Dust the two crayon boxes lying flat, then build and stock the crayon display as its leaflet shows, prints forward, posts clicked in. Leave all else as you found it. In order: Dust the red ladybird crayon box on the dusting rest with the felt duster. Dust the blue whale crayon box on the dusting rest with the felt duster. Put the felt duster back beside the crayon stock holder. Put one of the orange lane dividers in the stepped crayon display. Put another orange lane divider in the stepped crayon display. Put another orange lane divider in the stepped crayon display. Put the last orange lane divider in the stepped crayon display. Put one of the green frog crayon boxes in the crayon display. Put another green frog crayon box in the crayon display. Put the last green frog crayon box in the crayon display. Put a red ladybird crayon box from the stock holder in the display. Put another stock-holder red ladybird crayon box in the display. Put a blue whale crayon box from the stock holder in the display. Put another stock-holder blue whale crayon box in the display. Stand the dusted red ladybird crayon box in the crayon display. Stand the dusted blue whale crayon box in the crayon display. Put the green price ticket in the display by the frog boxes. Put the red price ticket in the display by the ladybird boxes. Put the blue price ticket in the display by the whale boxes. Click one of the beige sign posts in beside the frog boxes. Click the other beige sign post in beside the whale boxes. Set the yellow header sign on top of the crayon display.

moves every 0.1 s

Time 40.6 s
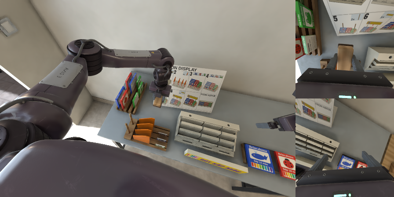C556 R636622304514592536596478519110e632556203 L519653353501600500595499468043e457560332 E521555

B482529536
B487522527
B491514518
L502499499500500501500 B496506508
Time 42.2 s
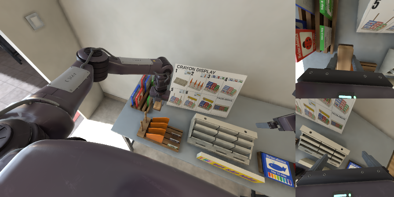C556 R635622304514592536596478519110e628556205 L519668354499600499595500468043e455566330 E521555

L500545500500501500500
L500538500
L500528500
L499521499e513510494
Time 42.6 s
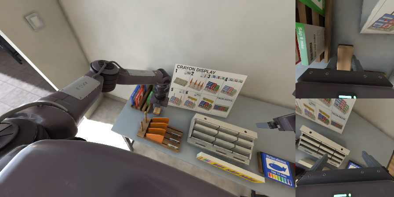C556 R635622304514592536596478519110e628556205 L519683354499600499594500467043e462575326 E521555

L499517499e511507494
L499513500
L499507500
hold
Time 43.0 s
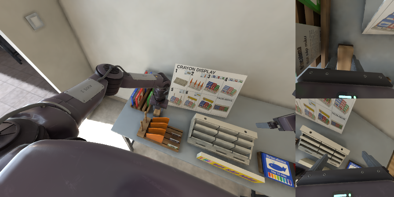C556 R635622304514592536596478519110e628556205 L520689355500600499595500467043e465578324 E521555

hold
hold
L498499498500500499523
hold
L499499499500500500500
